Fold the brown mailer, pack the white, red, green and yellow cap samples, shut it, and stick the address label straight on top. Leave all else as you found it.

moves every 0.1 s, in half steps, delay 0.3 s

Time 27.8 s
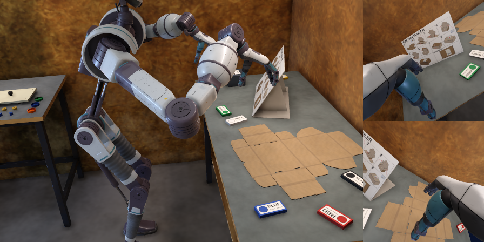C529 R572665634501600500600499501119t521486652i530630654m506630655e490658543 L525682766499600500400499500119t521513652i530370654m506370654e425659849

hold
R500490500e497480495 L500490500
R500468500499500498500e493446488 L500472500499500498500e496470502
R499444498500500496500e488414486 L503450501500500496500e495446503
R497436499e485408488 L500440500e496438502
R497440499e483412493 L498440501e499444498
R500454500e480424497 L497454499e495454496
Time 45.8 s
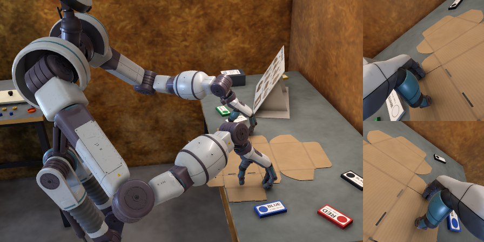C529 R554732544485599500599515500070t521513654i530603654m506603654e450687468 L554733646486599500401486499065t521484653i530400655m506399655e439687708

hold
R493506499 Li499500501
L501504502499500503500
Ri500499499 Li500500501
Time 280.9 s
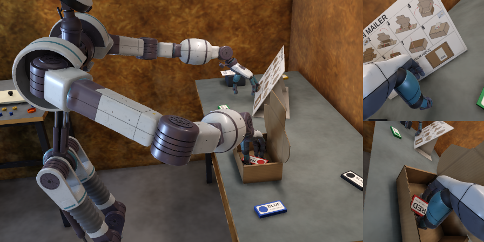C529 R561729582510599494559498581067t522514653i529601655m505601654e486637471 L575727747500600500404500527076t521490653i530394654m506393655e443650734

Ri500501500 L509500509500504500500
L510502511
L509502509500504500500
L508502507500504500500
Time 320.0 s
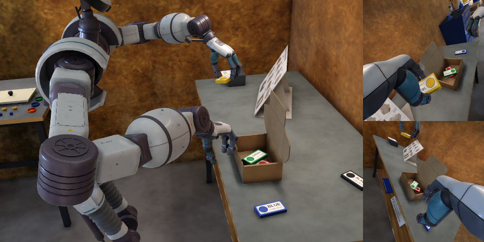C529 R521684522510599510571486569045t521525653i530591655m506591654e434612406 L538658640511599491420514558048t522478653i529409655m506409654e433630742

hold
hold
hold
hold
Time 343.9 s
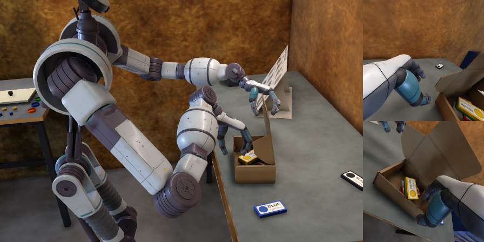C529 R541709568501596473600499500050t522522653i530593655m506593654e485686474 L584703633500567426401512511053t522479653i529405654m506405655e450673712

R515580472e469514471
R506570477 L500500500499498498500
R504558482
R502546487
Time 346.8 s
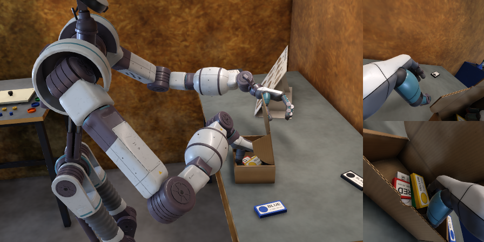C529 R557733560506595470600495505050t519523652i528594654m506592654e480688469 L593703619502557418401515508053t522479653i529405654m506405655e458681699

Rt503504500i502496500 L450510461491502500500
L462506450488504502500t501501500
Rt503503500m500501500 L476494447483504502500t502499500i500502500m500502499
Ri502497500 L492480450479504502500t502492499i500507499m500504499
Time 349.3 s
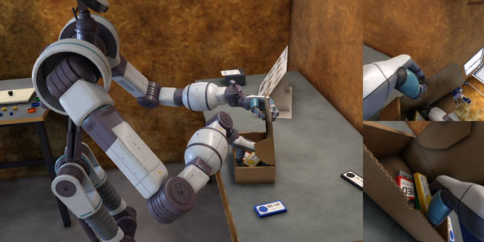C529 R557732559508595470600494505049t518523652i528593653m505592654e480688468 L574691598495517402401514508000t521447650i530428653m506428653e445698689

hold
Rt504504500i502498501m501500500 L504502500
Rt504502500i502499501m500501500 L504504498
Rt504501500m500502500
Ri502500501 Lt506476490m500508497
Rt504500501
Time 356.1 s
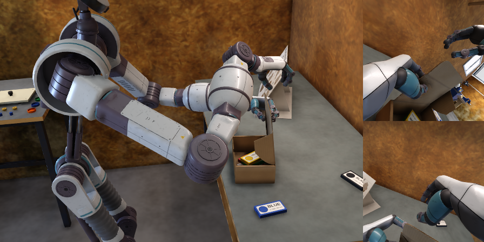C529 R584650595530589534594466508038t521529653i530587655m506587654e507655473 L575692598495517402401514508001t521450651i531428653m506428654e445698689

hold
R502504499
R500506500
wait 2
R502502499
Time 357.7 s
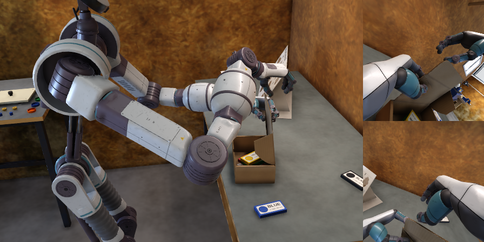C529 R586659595523592533596473510038t521529653i530587655m506587654e506657473 L575692598495517402401514508001t521450651i531428653m506428654e445698689

R440512502502500495500e484516486 L487512500501500511500
R445518502e484516486 Li499512495m501512495
R448524500500502496500t500498500e480520488
R448532500500502496500e477526490
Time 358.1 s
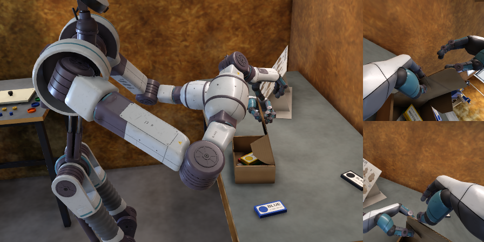C529 R576663596522592533596473510037t521530653i530587655m506587654e503661472 L571692598493517402400506508002t519450651i531430653m506425654e443695694

R457540496500500500500t499495500e476526485 Lt502472487i499509496
R469550492498498505500t499493501e478520484
R497552486498496513500t499492501e486508482 L512498501500500496500
R521546480496494518500t498491501 L519494501499500489500t506471487i500506498m500516494
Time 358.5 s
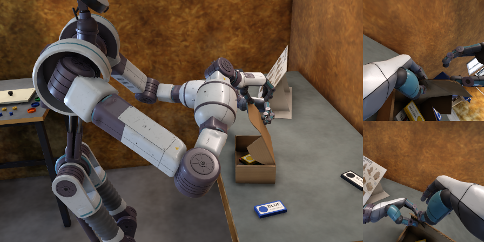C529 R565667596526591533595469509033t522533652i530587655m506587654e499665469 L570693598493517402400504508002t516451651i530433652m507424655e442694696

R535538477495494521500t496491501 L522494502498500488500
R536528479496494518500t496491501 L517496502498500488500t508471487i500507498m500517493
R524516485498496513500t495492501 L510494502500500491500
R511510492t495493501 Lt509470487i499508497m501517493
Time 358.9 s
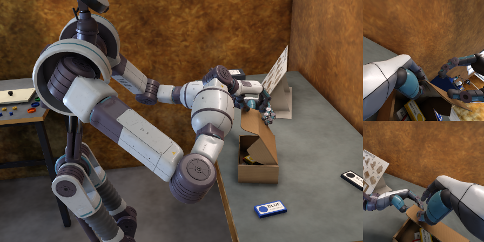C529 R563675594519592533596476511035t524532652i530587655m506587654e497667466 L571694598493518402401508508002t513451651i530434651m506423655e443696693

Rt495495501
Rt495496501 L499498503
Rt495498500
R502508499
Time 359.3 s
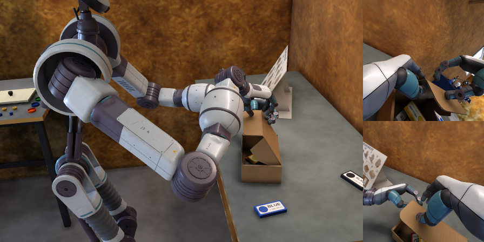C529 R567678591510594532598485514040t523526653i530587655m506587654e498665465 L574693598494518402401514508002t514451651i530433652m506424655e443698689

Rt496499500 Lt510469487
Rt497500500
hold
Rt497501500
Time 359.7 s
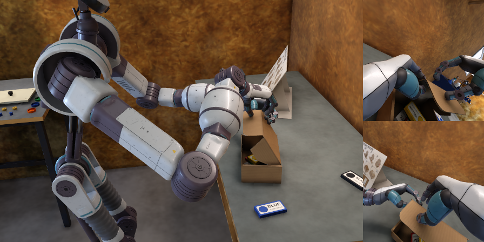C529 R567678591510594531598485514041t521525654i530587655m506587654e498665465 L573693598495517402401514508002t514451651i529433652m506424655e443698690

Lt511469486m500517492
R500508500499502494500t498501499
R496512500499506485500 L500500500
R491516500500508475500t498501499
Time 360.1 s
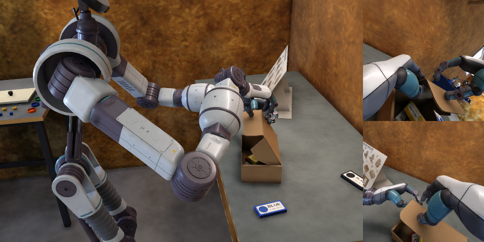C529 R567678591510594531598485514040t520527654i530587655m506587654e498665465 L573693598495517402401514508002t515450651i529432652m506424655e443698690

R488518499501510468500t499500500 Lt512469486
R492518497503512467500e468538494
R494520497505510466500e465538494
R497518499506508472500t500499501e468534494
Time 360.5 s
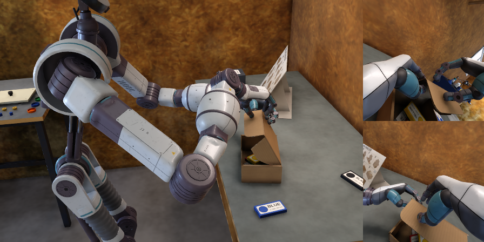C529 R566679591519593531597477511038t520529653i530587655m506587654e496668465 L574693598495517402401514508002t515450651i529432652m505424655e443698689

R497518499503506480500t501498501 Lt513469486i500509497
R502510499502504487500
Rt502497500
hold
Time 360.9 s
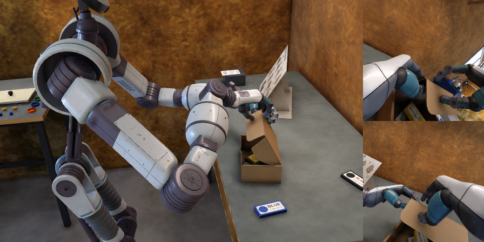C529 R565682591540587531590457504036t519530653i530587655m506587654e489674464 L574693598495517402401514508002t515450651i529432652m505424655e443698689

hold
Lt513469485
R503502501500500500500t501498501
R504496500498498505500
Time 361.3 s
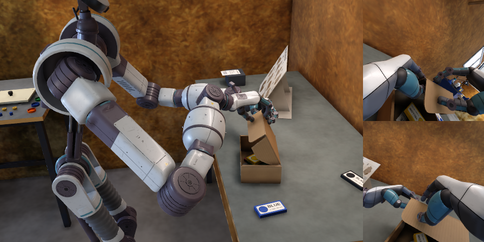C529 R565682591545584531588453502037t521529653i530587655m506587654e488676464 L574693598495517402401514508002t516450652i530431653m505424655e443698689

R507490501498494510500
R509484500498494513500
R506486499498494513500 Lt509479492i500507498m501511495
R504484500498494513500t499501500 Lt502495498i500502499m500503499
R504486500497494511500 L496504502t500501500i500500499m500499500
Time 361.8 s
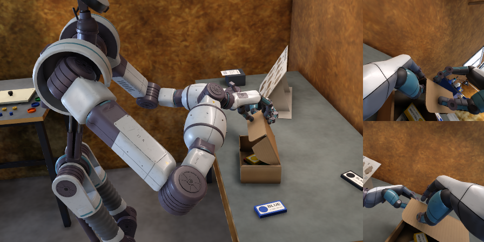C529 R566681591541586531590456504039t522527654i530587655m506587654e489675464 L574693598495517402401514508002t517449651i530431653m505424655e443698689

L497508506i499500500
Rt499502499 L498514513t500501500i500499500m500499500
Rt499502499 L500518518m500499500
Rt499502499 L500520522t500503499i500497499m500497499
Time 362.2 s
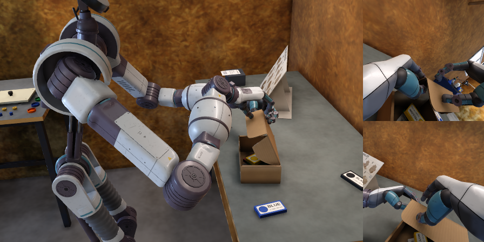C529 R566679591532589531593464509040t522526654i530587655m506587654e492670464 L573693598495517402401514508004t516451652i530430653m506423655e443698689

R503500501 L502520529t502510500i500492500m500495499
Rt498502500 L504518534t504516500i500486500m500492498
L507514539t505520501i500482501m500489498
L511512546i500485501m500487498
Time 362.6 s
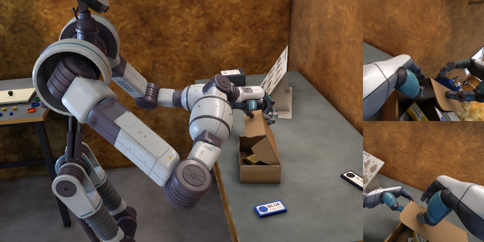C529 R566678591531590531593464509039t522528653i530587655m506587654e493670464 L573695601494517402401514508011t516454652i530426654m506419656e442699689

L516512557t501507501i500494501m500494500
L521510561502502499500m500500501e515486510
Rt499499500 L524514558506506499500t500503501i500499500m500499501
L524518546513514500500t500506500i500494499m500495500
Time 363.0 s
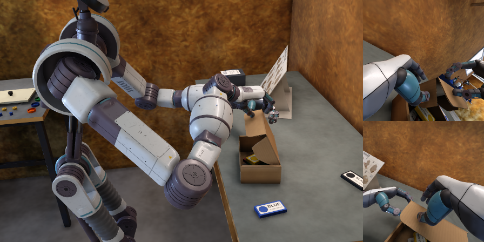C529 R566678591531590531593464509036t521530653i530587655m506587654e493670464 L574699608494517402401514508046t521474652i530408654m506407654e441699689

Rt499498500 L527524529521522500500t500509500i500491500m500491500
L525524514525528500500t500511500i500489500m500490500
Rt500498501 L524526508527530499500t500512500i500489500m500489500
Rt500498501 L524526508529530498500t500512500i500489500m500489500
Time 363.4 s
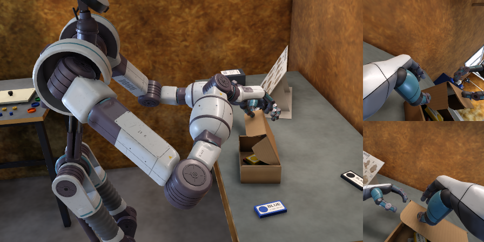C529 R566678591531590531593464509036t521530653i530587655m506587654e493670464 L578702620490521403402514513053t521478653i530405655m505404654e446695691

Rt500498501 L524526508529530498500t500512500i500489500m500489500
L523526506530530500500t500512500i500489500m500489500
L523526506530530500500t500511500i500489500m500489500
Rt500498500 L522526500529530498500t500508500
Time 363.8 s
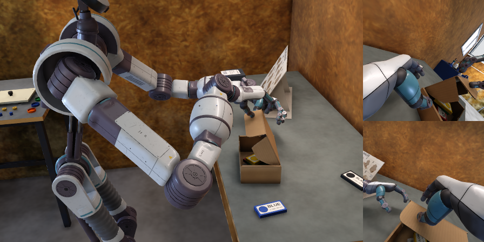C529 R566678591531590531593464509037t521529653i530587655m506587654e493670464 L582707622472537411407511534080t521491653i530391655m505390654e462687689

L518526483528530494500
L512524462526530489500
L507522444522528486500
Rt499500499 L504520435519526485500
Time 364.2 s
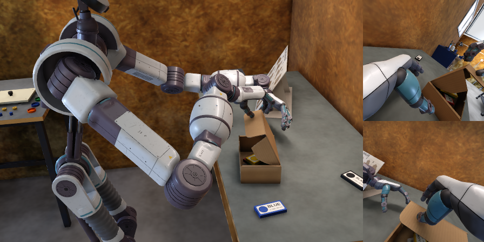C529 R566678591531590531593464509038t521529654i530587655m506587654e493670464 L586713624456552427416504554108t521505653i530377655m505377654e478676684

L502522431518526483500m500501500e534484462
L502518436517524484500
L502516447514520488500
L501510463509512491500
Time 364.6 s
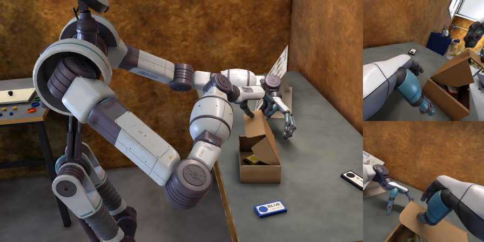C529 R566678591531590531593464509039t522528653i530587655m506587654e493670464 L587719615448566445428501569110t521507653i530376655m505376654e488671674

L501506481504506495500
Rt499499501
hold
hold
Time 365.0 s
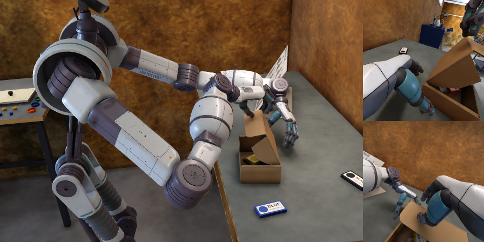C529 R566678591531590531593464509038t522529653i530587655m506587654e493670464 L587722605448575459438500579110t521507653i530376655m505377654e493669668

hold
hold
L500500500
Rt499500500 L497498499
hold
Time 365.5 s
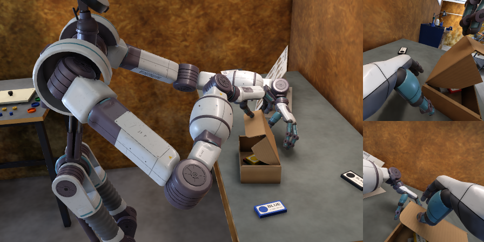C529 R566678591531590531593464509038t521528653i530587655m506587654e493670464 L587723605448575460439500579110t521507653i530376655m505377654e493669667

hold
hold
L486500499
R500504500 L472500494500498500500
R499512503495502507500 L465502494
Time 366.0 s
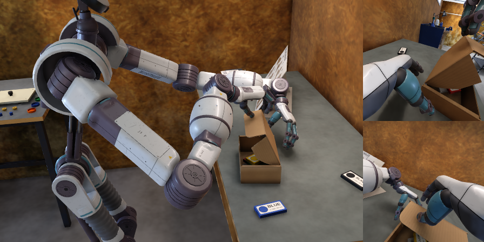C529 R566678591531590531593464509038t521529653i530587655m506587654e493670464 L587722604448575460439500579110t521507653i530376655m505377654e493669668

R497520504488504515500 L471500493
R498526505483504520500t499499500e529482530 L482500496
R498534505482504521500e530484532 L495502498498498501500
R496532505484504513500e520492525
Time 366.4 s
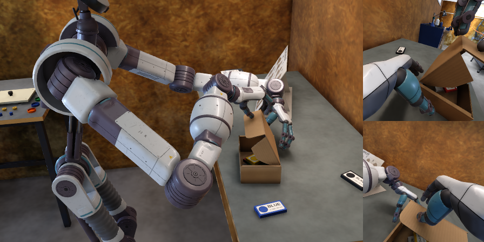C529 R566679591529591529594468509038t521529653i530587655m506587654e493670464 L582722603449576460438500579110t521507653i530376655m505377654e488672672

R488532504488502502500
R481526503492500484500
R476528501495500469500
R471530502497500461500
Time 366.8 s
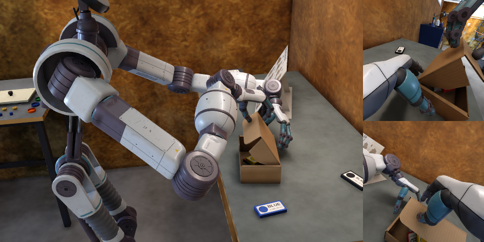C529 R564686592518597518598480509039t522528653i530587655m506587654e499667470 L580722603449575459438500578110t521507653i530376655m505377654e486674674

R470530502498498458500 Li500501500
R470534502498498458500e462536484
R470538502498498458500t499501500
R471540504498498458500
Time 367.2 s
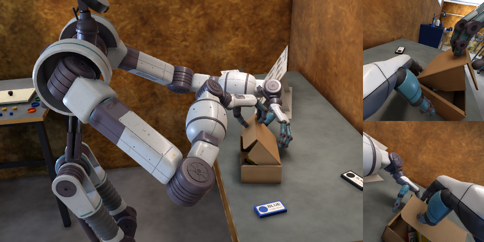C529 R560690592537592514592462510039t522528653i530587655m506587654e495672469 L580722603449575459437500578110t521507653i530376655m505377654e486674674

R472538503497498461500
R479532502498498470500 Li500502500
R485522501500500478500
R494512501500500487500e490506498 Li500502501
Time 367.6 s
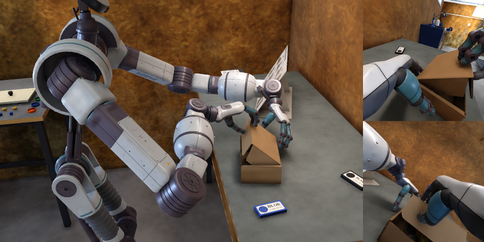C529 R555696592560579513578438512038t521528653i530587655m506587654e487680467 L580722603449575459437500578110t521507653i530376654m505377654e486674674

Re499500498
hold
R502504499t499501499
hold
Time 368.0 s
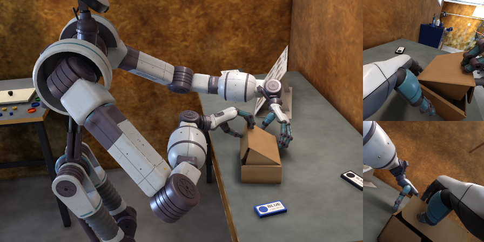C529 R553700593570571512569429512038t521529653i530587655m506587654e482685467 L580722603449575459437500578110t521507653i530376654m505377654e486674674

hold
R507502501500502496500 Li501502500
R512506501499502494500
R510506502499502494500t500501500i500500499
